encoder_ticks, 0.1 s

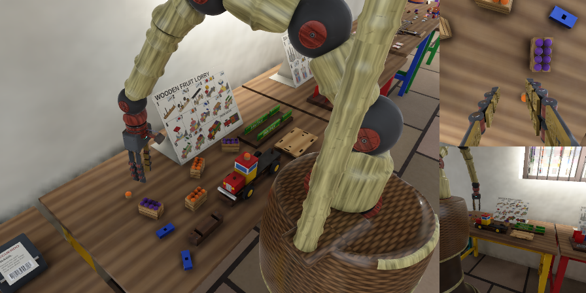R joints -31 39 30 80 0 31 -6, 561 314 118, 0 -1 -100, -60 80 0, 44. Torso joints 384. Base. Camera -237 570 871, 64 -46 -62, -55 -83 4
1700,2487,2393,2958,2044,2403,1984,44,384,0,0,2048

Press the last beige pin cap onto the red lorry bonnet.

1674,2570,2367,2871,2049,2427,1985,44,384,0,0,2048
